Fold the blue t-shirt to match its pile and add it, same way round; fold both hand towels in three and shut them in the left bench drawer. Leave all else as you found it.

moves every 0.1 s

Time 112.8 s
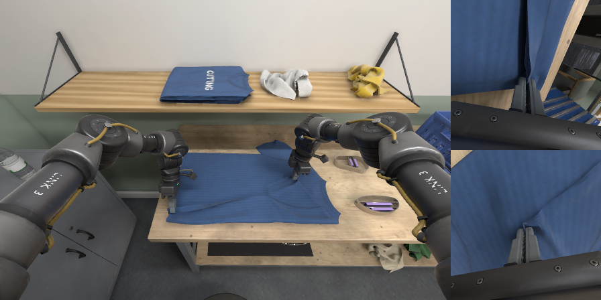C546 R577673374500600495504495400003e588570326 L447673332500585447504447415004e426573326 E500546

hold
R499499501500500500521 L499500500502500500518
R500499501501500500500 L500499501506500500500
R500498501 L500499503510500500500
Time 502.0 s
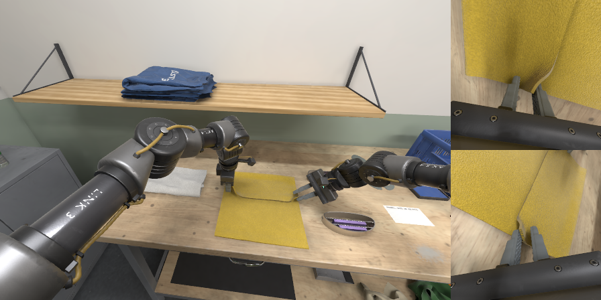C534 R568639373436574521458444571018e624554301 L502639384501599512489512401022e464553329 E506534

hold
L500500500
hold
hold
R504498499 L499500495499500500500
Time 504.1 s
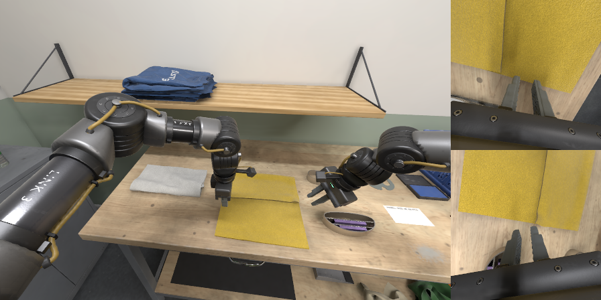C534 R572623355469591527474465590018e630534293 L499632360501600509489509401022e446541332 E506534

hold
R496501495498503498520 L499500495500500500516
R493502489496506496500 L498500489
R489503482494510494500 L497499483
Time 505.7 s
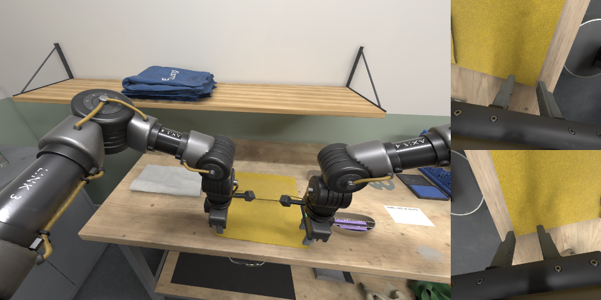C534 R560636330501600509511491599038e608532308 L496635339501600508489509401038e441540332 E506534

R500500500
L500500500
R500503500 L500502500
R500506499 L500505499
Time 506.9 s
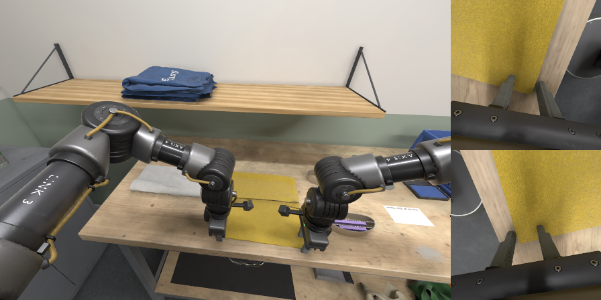C534 R560644328501600509511491599038e609541310 L495644337501600508489509401038e441546333 E506534

hold
R500501501500500500493 L500500501500500500493
R500501502 L501500502
R500501503 L501501503500500500493
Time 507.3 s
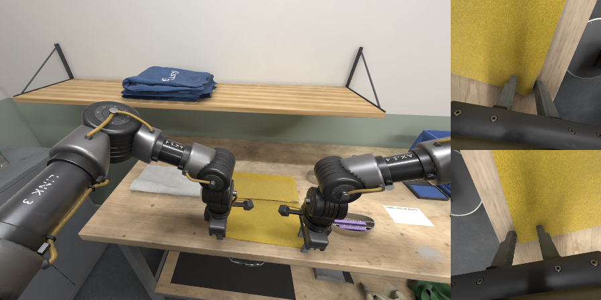C534 R561644329501600509511491599031e609541310 L496644338501600509489509401028e441546333 E506534

R501501505 L501501503500500500493
R501501504500500500493 L500501504500500500493
R501501504 L500501504500500500493
R500501503500500500493 L500501503500500500493
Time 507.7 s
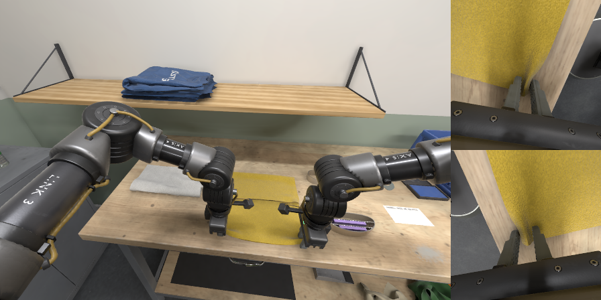C534 R561644331501600509511491599018e609541310 L496644339501600509489509401014e441546333 E506534

R500501503 L500501503500500500493
R500502501500500500494 L500501502500500500495
L500501501500500500497
R500502500499500500496 L500501500500500501497
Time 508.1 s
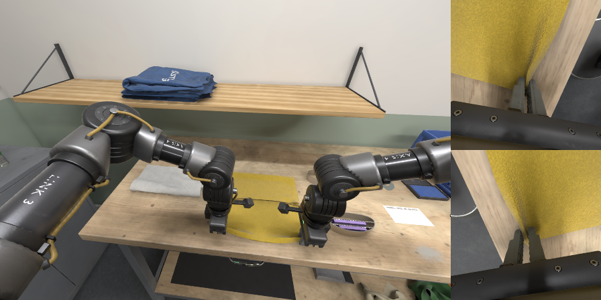C534 R561644331501600509511491599007e609541310 L496644340501600509489509401005e441546333 E506534

hold
R500502500500500500497
hold
L500501500499500500497
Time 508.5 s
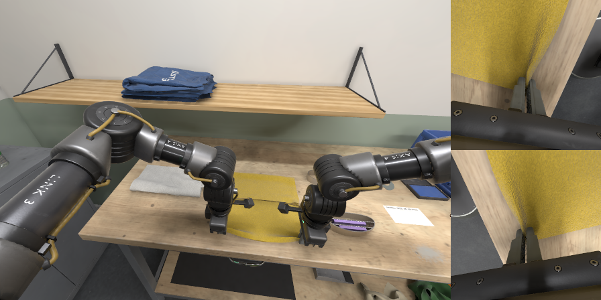C534 R561644331501600510511490599005e609541311 L496644340500600509489509401005e442546333 E506534

hold
hold
R500502499499500500504 L500501500500500500504
R500500500499500500490 L500500501500500500490
R501494502500500500500 L500494503501500500500
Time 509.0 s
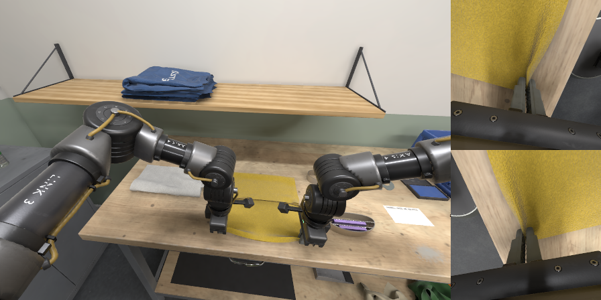C534 R561644331501600509511491599005e609541310 L496644340500600508489508401004e442546333 E506534

R501486505501500500500 L500486505502500499500
R502477510503500500500 L501476509503500499500
R502471514504500500500 L502471513503500499500
R503470518504500500500 L503470518504500500500
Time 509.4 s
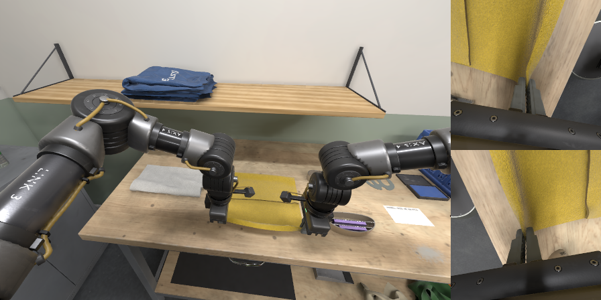C534 R562634336501599513511487598005e610535308 L496634344502599513489513401004e440540332 E506534

R503472523503500500500 L503473522504500500500
R504476527503500499500 L503476526503500499500
R504478531504500499500 L504478531503500499500
R504484533504500500500 L504484532504500499500
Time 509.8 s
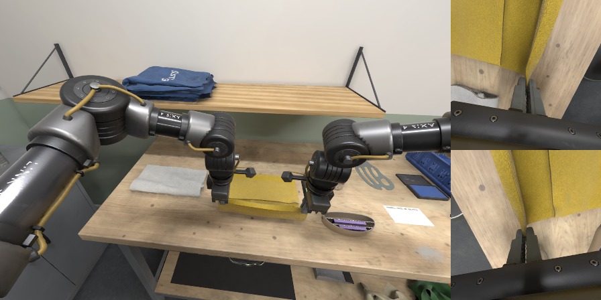C534 R563624347502598518511482598005e609529307 L498624355503599517489517402004e441533330 E506534

R504489533504500500500 L505489533505500499500
R505493535505500500500e491497504 L506493534505500499500
R505495537505500500500 L506495536505500499500
R505497537505500499500 L505498536505500499500
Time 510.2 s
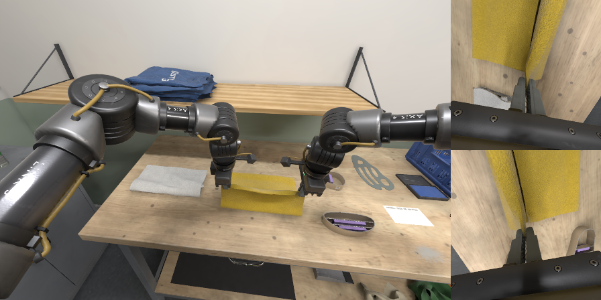C534 R565621362501597523511477597005e606528308 L500621370504597523489523403004e444533330 E506534

R505500536505500499500 L505500536505500499500
R505504536505500500500 L505504536505500499500
R505509535505500500500 L505509535505500499500
R506513534506500499500 L505514533505500499500
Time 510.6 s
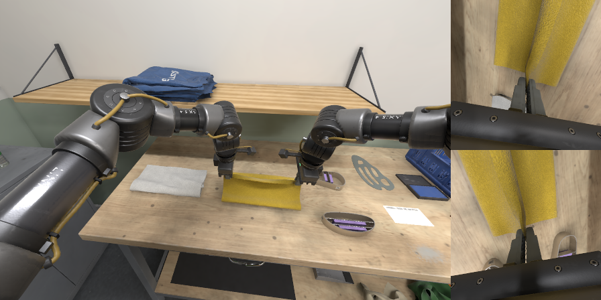C534 R567624377502596529511471595005e601532312 L502624385505596529489529405004e450537330 E506534

R505516532506500499500 L505517532505500499500
R504520530505500500500 L504520530505500499500
R503522527505500500500 L504522526505500500500
R503520521505500500500 L504520520505500500500
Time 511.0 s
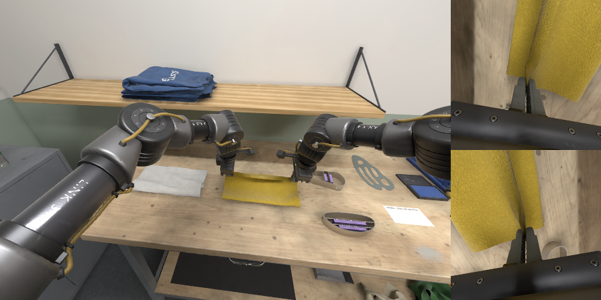C534 R568632389502594535511465593005e596540315 L503632396505594534490534407004e458546330 E506534

R503515514 L503516514504500499500
R502508507502500499500 L501509507
hold
hold
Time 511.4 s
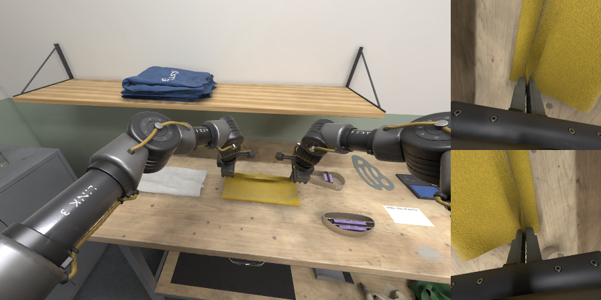C534 R569635392503593537510462592005e594544317 L504635399506593536490537408004e461551330 E506534

hold
hold
hold
hold
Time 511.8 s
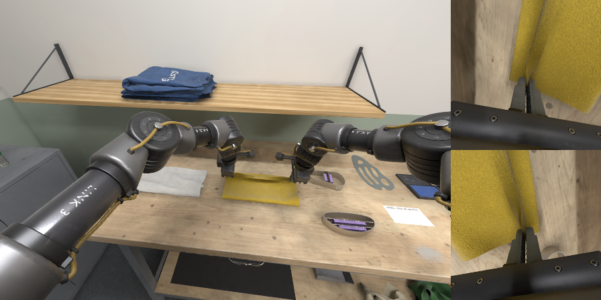C534 R569635392503593537510463592005e594544317 L504635399506593536490537408004e460551330 E506534

R500502501 L500501501
R500504503501500500500 L500503503501500500500
R501507505 L500506505
R501507506502500500500 L500508506502500500500
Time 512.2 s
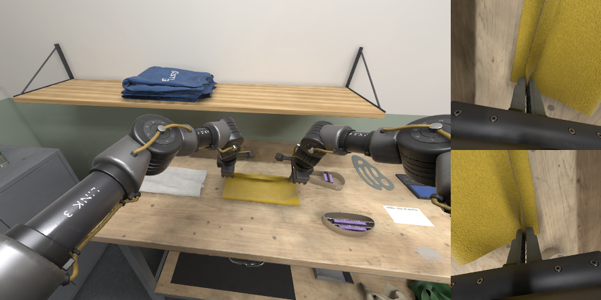C534 R569637394503592538510462592005e593546317 L504637401506593537490537408004e461552330 E506534

R501507506 L501507506
R501505504 L501505504
L500502502
hold
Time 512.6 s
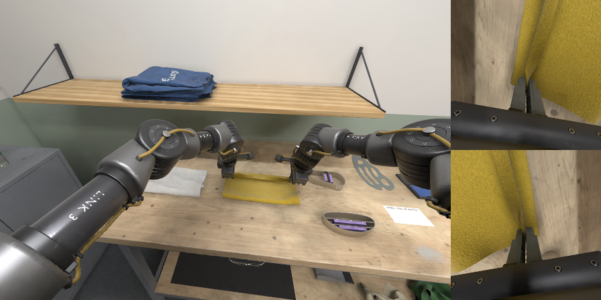C534 R569639395502592539510461591005e593548318 L504639402506592538490539408004e463555329 E506534

R500500500
hold
R500500500500500500518 L500500500500500500518
R501499501
R501499501501500500500 L500499501501500500500
R500499501
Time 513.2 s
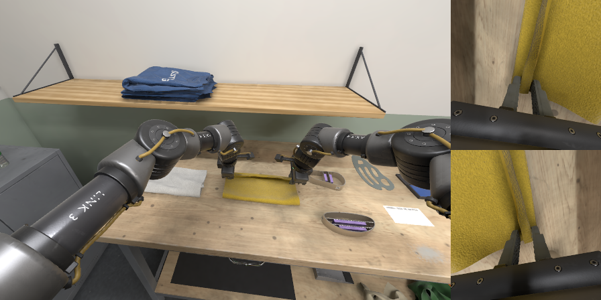C534 R569639395502592539510461591022e593548318 L504639402506592538490539408022e463555329 E506534

R500499501501500500500 L500499502501500500500
R499498501501500500500 L501499501501500500500
R500499501
R500499501 L500499500
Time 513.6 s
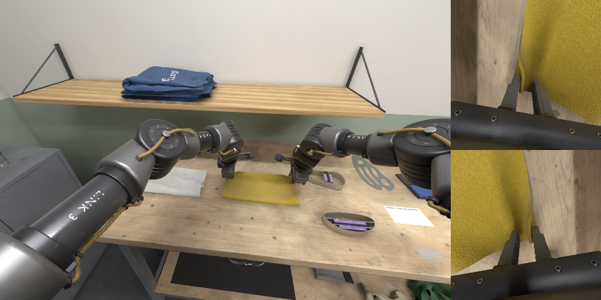C534 R569638396502591540510460591023e593548318 L504638403506592540490540409022e463555329 E506534

hold
hold
R500499504502500500500 L500499504502500499500
R501499508504500500500 L501499509504500499500
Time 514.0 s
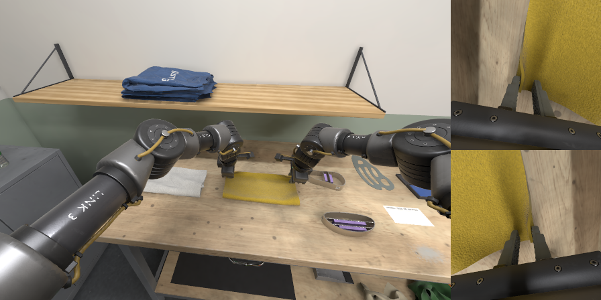C534 R569638397502591542510458590023e593548318 L504638404507591541490542410022e462555330 E506534

R502499514507500499500 L502499514507500499500
R503499518508500499500e502510500 L503499517508500499500
R503499521509500500500e502514501 L503499521509500498500
R503499521509500500500 L502499522509500498500
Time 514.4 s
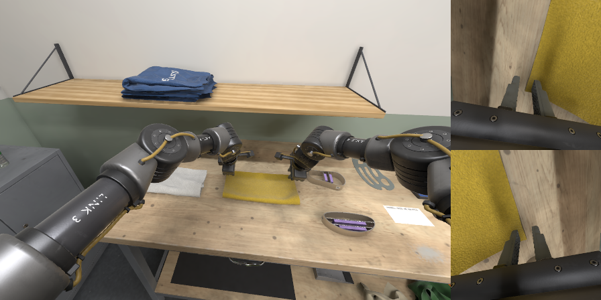C534 R571638405503585552510448585023e593551318 L505637412508586551491552415022e463557329 E506534

R502498517508500499500 L502498518508500499500
R501496510507500499500 L501496511507500499500
R501489506507500500500 L500490506506500499500
R502483503506500500500 L498483504506500499500e484490505
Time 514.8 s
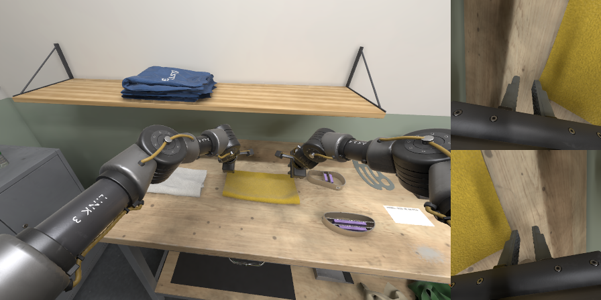C534 R571635409503580560510440579023e595553317 L505635416509580559492560420022e463558329 E506534

R501482501504500500500 L499482502504500499500
R501486500503500500500 L499486501503500499500
L499492501
R500498500
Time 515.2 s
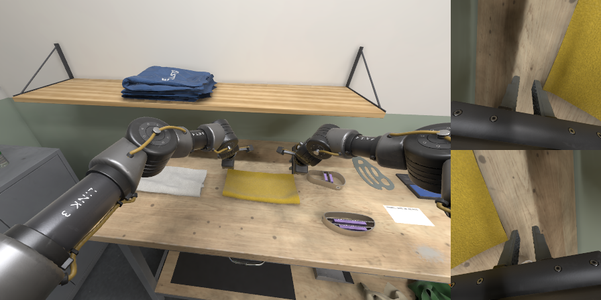C534 R571629409503577563510437577023e597549316 L505629417510578562492563423022e458554331 E506534

hold
hold
R499496492499500500528 L498496493498497499524
R497492484498500500500 L495492485496494497500
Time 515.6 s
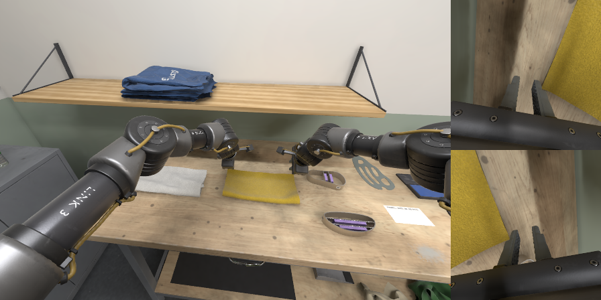C534 R571629407503578562510438578023e598548316 L504629415509579561495561421023e458553330 E506534

R495486476497500500500 L492486476494490495500
R493483469495500500500 L489483469492487493500
R492482467495500500500 L488483467491485493500
R492484467495500500500 L488486467491484493500
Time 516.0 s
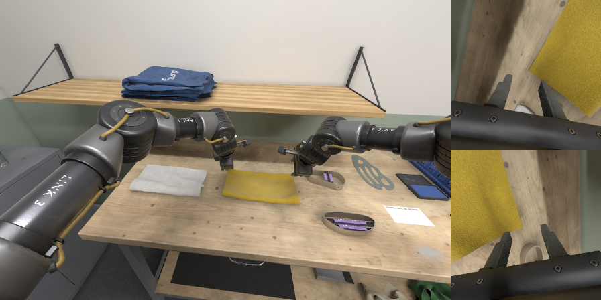C534 R569622395503581558510442581051e603540313 L500622403506584554516552416046e449545332 E506534

R492489468494500500500 L489490468491484493500
R493494470494500501500 L488494469491485493500
R492497471496500501500 L487497470492484494500
R492499471497500501500 L487499471493483494500
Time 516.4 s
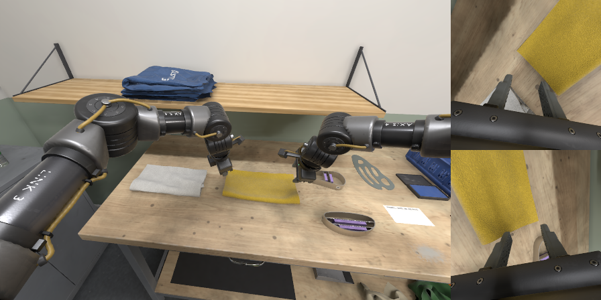C534 R566619382503585553510447584051e607535310 L495620390504589545540540418046e441542332 E506534

R493500470 L488500471493482495500
R493500471498500500500 L487500471493482495500e489492499
R493500472497500500500 L487500471494482495500e490487498
R492500472 L486500471494482495500e491487498
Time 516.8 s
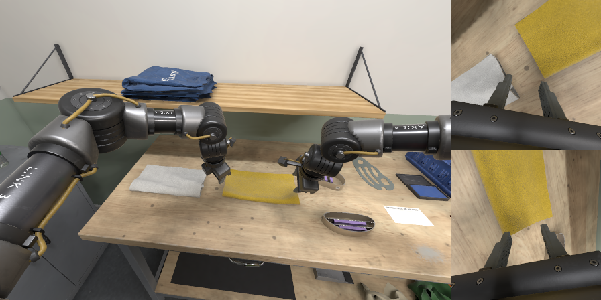C534 R563620370502587550510450586051e609533308 L490620378500592539562530428046e436539332 E506534

R492500473498500501500 L487501471494483496500e491487497
R492500474498500501500 L487500472494483496500e491487497
R493500474497500500500 L487500473494483495500e490488497
R493500474497500500500 L487500473493482495500e489486496
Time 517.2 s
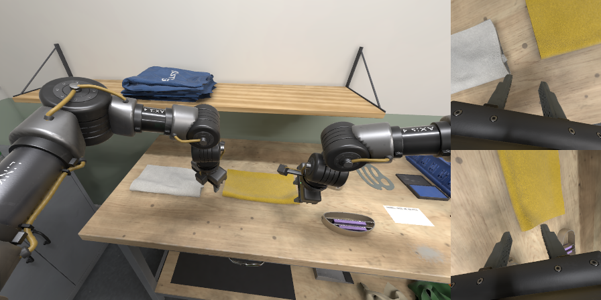C534 R560620359502588548510453587051e609531307 L485620366498595531580520444046e432534330 E506534

R492500474 L486500474493482495500e489487496
R492501475498500501500 L486500474494483495500e488486495
R492501476498500501500 L486500475494483495500e487487495
R493500476497500500500 L487500475494483495500e484493496
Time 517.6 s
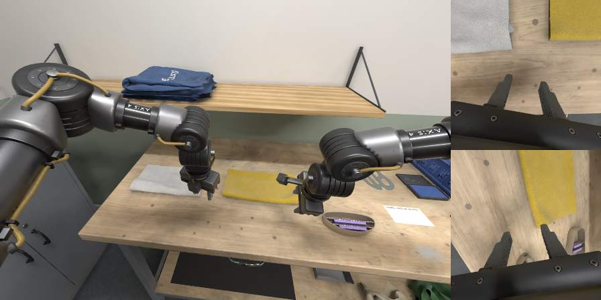C534 R557620349501589545511455589051e609529307 L479620356499598522593509465046e427528328 E506534

R493499477e493491501 L487500476494483495500e482499498
R492500478498500500500e493492501 L486500476494483495500
R494501482498500501500e494496501 L488500481495486496500
R496501487 L492500487496490498500
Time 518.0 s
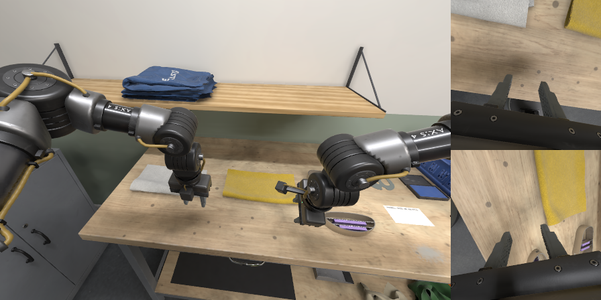C534 R555620340500590543511457590051e607526307 L475620347501599515599501486046e419528327 E506534

R498500493 L497500493498495499500
R500500498
hold
hold
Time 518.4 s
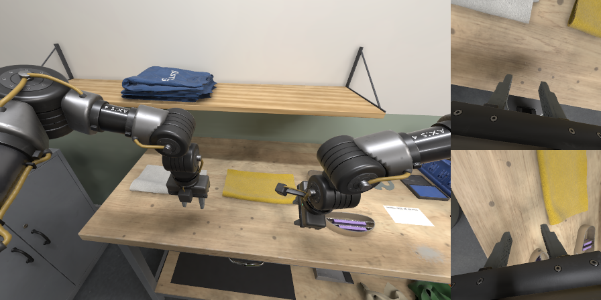C534 R554620339500590543511458590051e606526307 L474620346501599514599500489046e417528327 E506534

hold
B499500495
B496500486
B493500474
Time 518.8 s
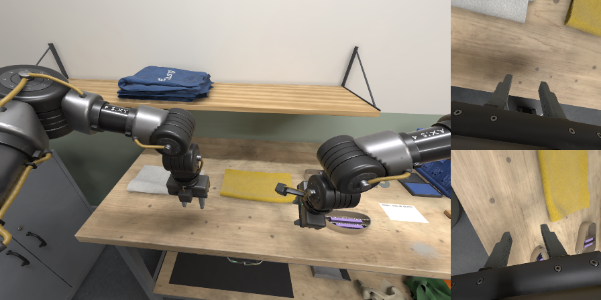C534 R554620339500591542511458590051e606526308 L474620346501599514599500488046e417528326 E506534

L502499499 B490500464
R502499498500500500500 B487501454
B485501445
L501500499 B483501438
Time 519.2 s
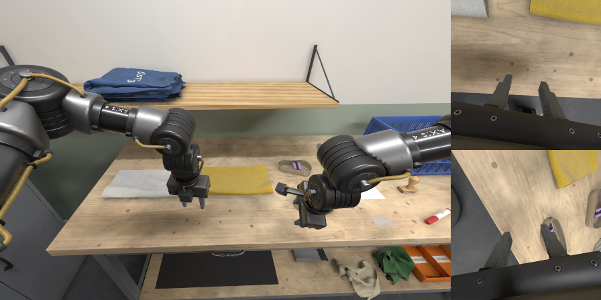C534 R554620339500591542511458590051e604526311 L474620346501599514599500488046e415528326 E506534

R501500499 B481501432
B479501427
L501499499 B478502421
B477502418
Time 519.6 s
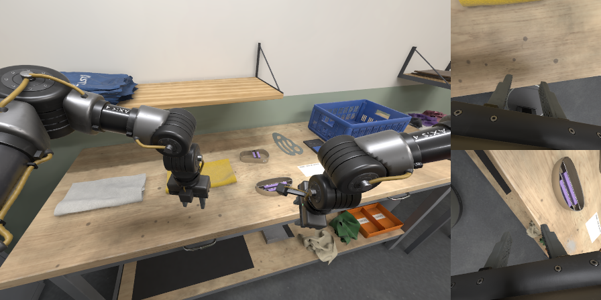C534 R554620339500591542511458590051e604526311 L475620346501599514599500488046e415529326 E506534

B477502418
B477502419
B478502420
B479502424
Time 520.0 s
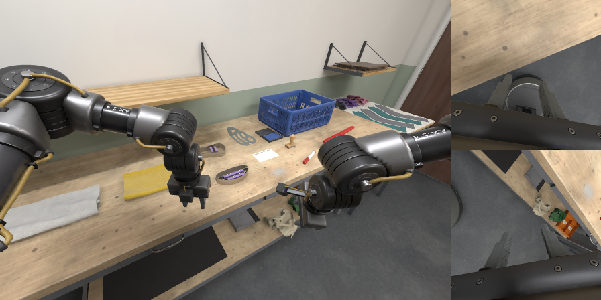C534 R554620339500591542511458590051e604526311 L474620346501599514599500488046e415528326 E506534

B480502427
B481501435
L499500500 B483501441
B486501448
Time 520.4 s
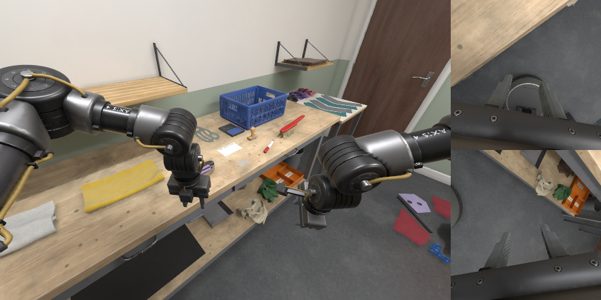C534 R554620339500590543511458590051e604526310 L474620346501599514599501488046e416529327 E506534

L498500500 B488501456
B490501466
R499500501 L499500500 B494501477
L498500500 B497500488
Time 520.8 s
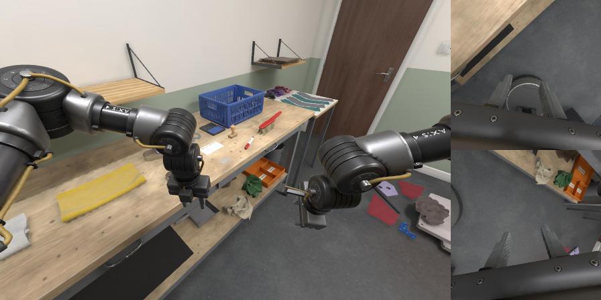C534 R554620340500590543511458590051e606526308 L474620346501599514599501488046e417528327 E506534

R497500501 B498500498
L498501501 B497500509
B495500520
B492500531
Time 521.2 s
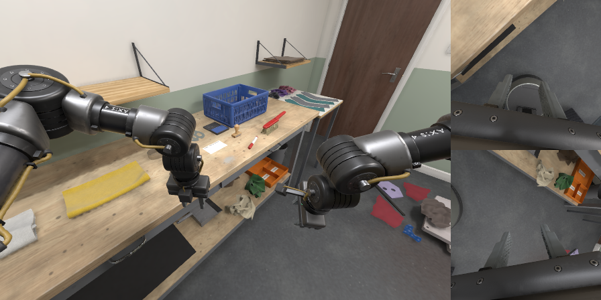C534 R554620339500591542511458590051e607526306 L474620346501599514599500488046e419528328 E506534

R499499499 L498499498 B488500542
R498499500500499500500 B485500552
B483499560
B481499567
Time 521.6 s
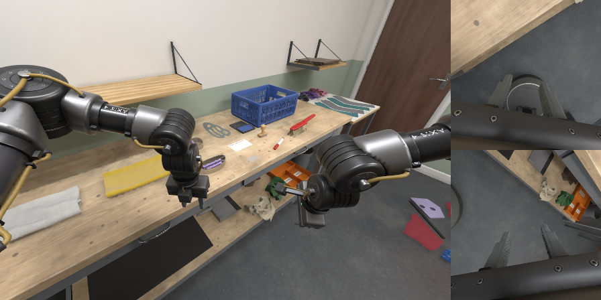C534 R554620340500591542510458590051e608526306 L474620346501599514599500488046e420528330 E506534

L499500500 B479499573
L499499499500499500500 B478499578
L499499499 B477498584
R499499499 B476498584
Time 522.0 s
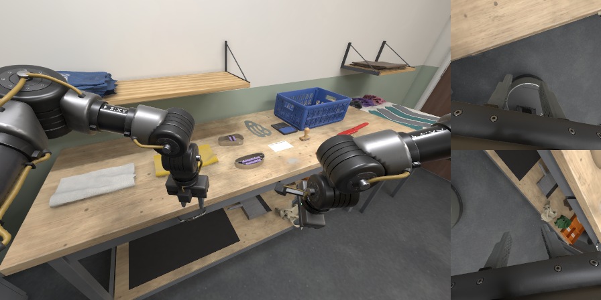C534 R554620340500591542510458590051e609526305 L473620346501599514599500489046e421528331 E506534

B476498584
B477498583
B477498581
B478498576
